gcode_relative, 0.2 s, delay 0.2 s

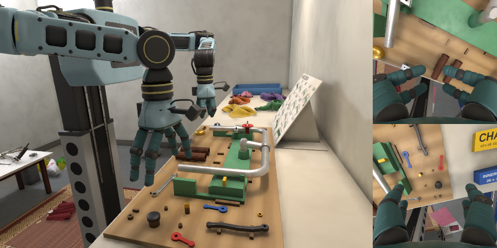R 397 -376 164, -1 0 -100, -26 -96 0, 112, tips 19 -66 131, 19 66 131, -19 66 131, -19 -66 131. L 387 58 147, -1 2 -100, 39 -92 -2, 25, tips 19 19 108, 19 -22 109, -19 -21 109, -19 21 109. Base. Camera 585 -776 364, -31 91 -26, 95 30 -6

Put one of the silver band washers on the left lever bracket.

T2 G91 G1 X-16.4 Y-24.5 Z0.3 A-0.2 B-0.1 C-11.7 S18.9
T2 M100 (thumb) 0.0 3.3 3.4
T2 M100 (index) 0.0 -5.8 4.8
T2 M100 (middle) 0.0 -6.8 4.9
T2 M100 (ring) 0.0 6.9 4.8
